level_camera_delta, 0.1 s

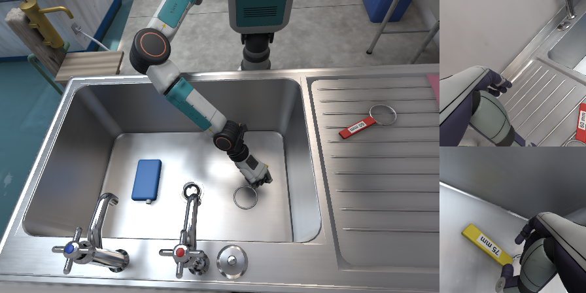R 50 854 344, -7 99 -10, 84 1 -55, 20, tips 17 21 105, 17 75 106, 7 37 87, -9 31 79, -18 32 70. L 392 366 346, 0 100 0, 24 0 97, 93, tips 15 10 122, 21 -103 119, 4 -105 123, -13 -106 119, -28 -102 98. Camera 886, -7 87 49, 100 8 0

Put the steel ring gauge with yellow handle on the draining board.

R499526498500500500501t500500500i500500500m500500500r500500500l500500501 L500500500
